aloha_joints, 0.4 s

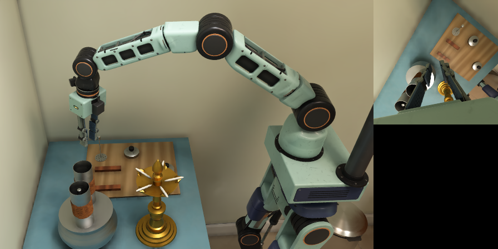R joints 5 51 -6 63 2 60 29, 686 -107 277, 9 -7 -99, -62 -79 0, 27. Torso joints 452. Base. Camera 511 828 1053, -12 -78 -61, -99 10 6
[0.082, 0.895, -0.109, 1.097, 0.034, 1.050, 0.505, 0.20, 0.452, 0.000, 0.000, 0.000]

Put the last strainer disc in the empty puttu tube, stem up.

[0.231, 1.008, -0.100, 1.021, 0.048, 1.002, 0.364, 0.20, 0.452, 0.000, 0.000, 0.000]
